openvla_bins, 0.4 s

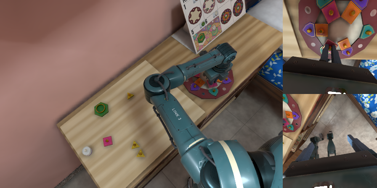R 592 -77 653, 11 44 89, 99 -10 -8, 110. L 335 -60 879, 12 44 89, 86 -49 13, 11. Base. Camera 1668, -11 -44 -89

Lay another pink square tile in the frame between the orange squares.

128 128 128 128 128 128 255 129 132 136 128 128 128 18 128 128 128
